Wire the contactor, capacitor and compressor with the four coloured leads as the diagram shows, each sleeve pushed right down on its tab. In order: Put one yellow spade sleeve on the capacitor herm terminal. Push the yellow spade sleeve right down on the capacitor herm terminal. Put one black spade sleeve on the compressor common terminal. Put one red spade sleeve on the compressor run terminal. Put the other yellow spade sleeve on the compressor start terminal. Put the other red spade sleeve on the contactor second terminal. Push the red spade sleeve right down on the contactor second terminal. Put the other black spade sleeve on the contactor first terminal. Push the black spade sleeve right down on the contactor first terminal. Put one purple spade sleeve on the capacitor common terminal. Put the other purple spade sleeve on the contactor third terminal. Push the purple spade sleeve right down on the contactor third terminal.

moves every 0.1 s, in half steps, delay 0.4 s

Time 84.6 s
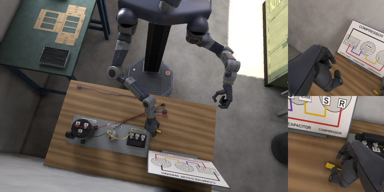C571 R539835300544588484466500406013t517527607i518567608m506544574r490540566l479539559e469799388 L620775329438564455441499580009t517471607i518436607m507457574r490460566l479461559e655795429

R510524501499498501500
R506528503497498500500
R501522501499498499500
R499514501
hold
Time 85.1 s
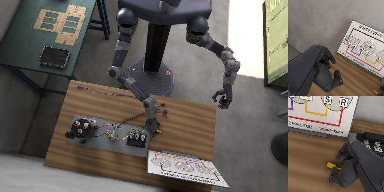C571 R541837300544588485467500406013t517527607i518567608m506544574r490540566l479539559e470799388 L620775329438564455441499580009t517471607i518436607m507457574r490460566l479461559e655795429

hold
hold
Rt500505500i500495500
hold
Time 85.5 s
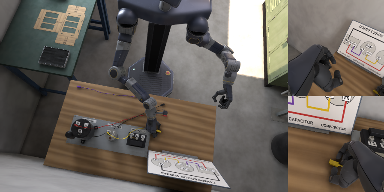C571 R542842300545588485468500405013t517527606i518567608m506544574r490540566l479539559e471801389 L619775329438564455441499580009t517471607i518436607m507457574r490460566l479461559e655795429

Ri500495500
R499500501t500502500i501495500
Ri501495500
Rt500502500i501495500
Rt500503500i500495500
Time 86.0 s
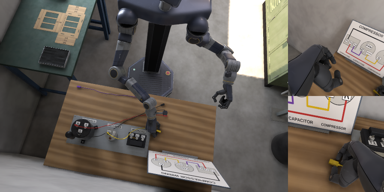C571 R542842300544588485468500405007t517531607i518563608m506544574r490540566l479539559e471801389 L620775329438564455441499580009t517471607i518436607m507457574r490460566l479461559e655795429

Rt500501500i500499500
Rt500501499i500498498m500500499r500500499
Rt500503498i501496497m500500497r500500497l500500498
Rt500502498i500497498
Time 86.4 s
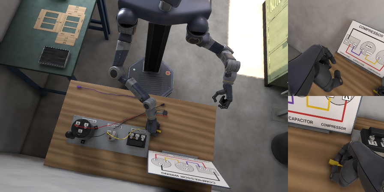C571 R542842300544588485468500405003t518533607i519558608m506544574r490540566l479539559e471801389 L620775329438564455441499580009t517471607i518436607m507457574r490460566l479461559e655795429

Rt500500499i500498499m500500497r500500497l500500497
Rm500500497r500500497
Rm500500497r500501498l500501498
Rt500502500
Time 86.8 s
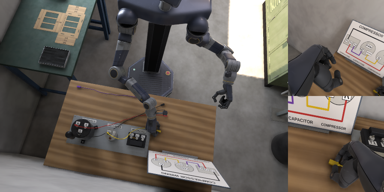C571 R542842300544588485468500405001t518534606i519557608m506544572r490540564l479539558e471801389 L620775329438564455441499580009t517471607i518436607m507457574r490460566l479461559e655795429

R497492503t500504499i501495498r500501499
R497478503t501508497i502492496m500500499r500501498l500500499
R499462501t501510495i502490494m500500497r500501497l500501498e494482489
R500448503
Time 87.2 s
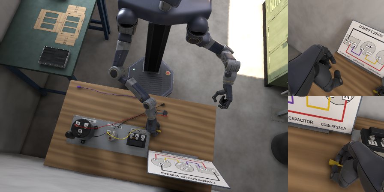C571 R542842300544588485468500405002t518533606i518557608m506544568r490540561l478540555e471801389 L620775329438564455441499580009t517471607i518436607m507457574r490460566l479461559e655795429

R494444506497492506500t501510495i502489494m500500497r500501497l501501498
R489444512493480513500m500501498l500501498
R478448520490472516500m500501498
R467448532489468517500e446482507
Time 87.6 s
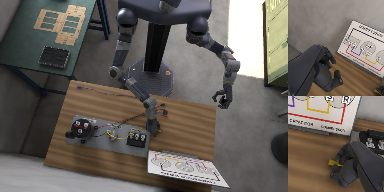C571 R542836300544588484468499405001t518534606i519557608m506544566r490542559l478541554e470798388 L620775329438564455441499580009t517471607i518436607m507457574r490460566l479461559e655795429

R454448542488468519500t501512494i497489493r499501499e435482516
R443448548488468519500t502512494e431486526
R435450554489468517500t503514492i498487491e427486533
R429454557491468519500t503516491i498485490e424484538
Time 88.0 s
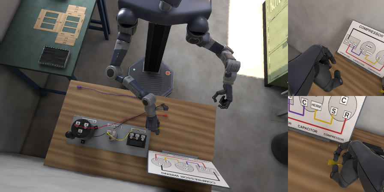C571 R538825303538591486484492402001t517534606i524556608m506545563r490542557l478542552e462794388 L620775329438564455441499580009t517471607i518436607m507457574r490460566l479461559e655795429

R423456554491468519500t504518490i501482488e426480545
R419458553489468517500t503520488i504480486e428476553
R419460547488468519500t503522485i505479484e432476554
R420466540489468520500e442476552
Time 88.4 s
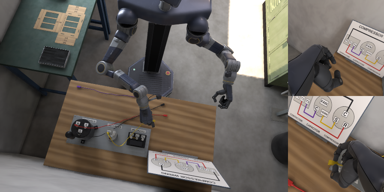C571 R525814314528595486509482402001t517534606i520557608m506545563r489543556l478542551e446791395 L619775329438564455441499580009t517471607i518436607m507457574r490460566l479461559e655795429

R423472531488472519500e450476552
R427476521483474520500
R427480516481478523500t502521486i505480485l501500499
R422480512479480522500t502517490i504484489m500501499r500501499l500500499
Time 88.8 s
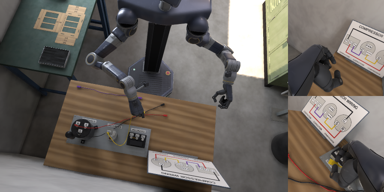C571 R507805325518597482536477409001t519534607i518556609m506545563r489543556l478542551e431786408 L619775329438564455441499580009t517471607i518436607m507457574r490460566l479461559e655795429

R418482507478480523500t501512493i503488492m500501498r500501498
R414484506476480525500t500511494i502489493r500500499e476496557
R411484503475482523500m501500500e480496556
R410484502475482523500m500500501l501500500e486502553
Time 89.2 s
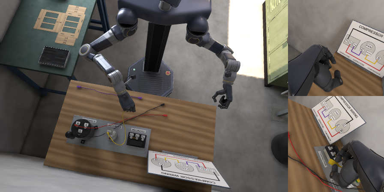C571 R491800329506596472555474421001t519534607i518556609m506545563r489543556l478542551e423784420 L619775329438564455441499580009t517471607i518436607m507457574r490460566l479461559e655795429

R412486499478480523500e493510545
R414488495478480523500e498514537
R418490493475482523500e502516530
R422492492475482523500e505516521
